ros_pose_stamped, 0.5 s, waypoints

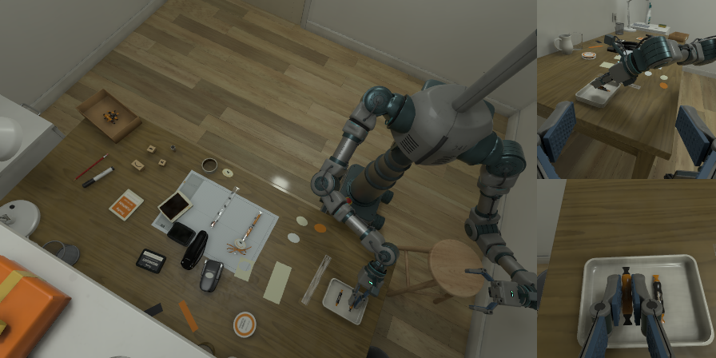R 657 16 60, 77 -2 -63, -2 -100 0, 10. L 474 283 216, 33 -94 -10, -94 -34 6, 96. Base. Camera 815 -335 1099, -38 -12 -92, -45 89 8
right_pose: {position: {x: 0.6565, y: 0.0163, z: 0.0597}, orientation: {x: 0.904, y: -0.011, z: 0.428, w: 0.003}}
right_gripper: {position: 0.0103}
left_pose: {position: {x: 0.4745, y: 0.2834, z: 0.2156}, orientation: {x: 0.619, y: -0.410, z: 0.535, w: 0.404}}
left_gripper: {position: 0.0960}
base: {forward: 0.0000, left: 0.0000, turn_left: 0.000}

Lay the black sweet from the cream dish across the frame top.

right_pose: {position: {x: 0.5764, y: -0.1578, z: 0.1174}, orientation: {x: 0.901, y: -0.001, z: 0.433, w: -0.001}}
right_gripper: {position: 0.0085}
left_pose: {position: {x: 0.4744, y: 0.2829, z: 0.2157}, orientation: {x: 0.619, y: -0.411, z: 0.534, w: 0.403}}
base: {forward: 0.0001, left: 0.0001, turn_left: 0.000}
